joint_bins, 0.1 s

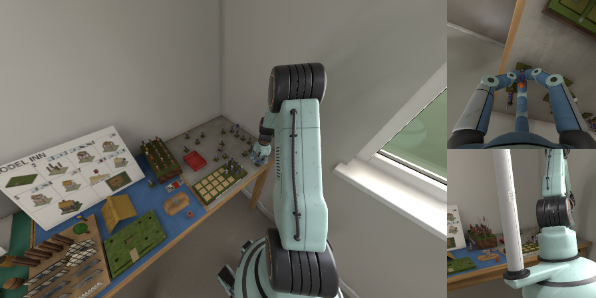R joints 46 35 106 11 34 -46, 316 -354 32, 0 1 -100, 99 -16 0, 7, tips 0 -10 147, 11 7 146, -10 7 147. Torso joints 268. Base. Head -41 46. Camera 34 157 698, 53 -46 -72, -65 -76 0

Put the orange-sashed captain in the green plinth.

128 127 128 128 129 128 0 128 128 128 128 128 128 128 127 128 128 128 128 128 128 128
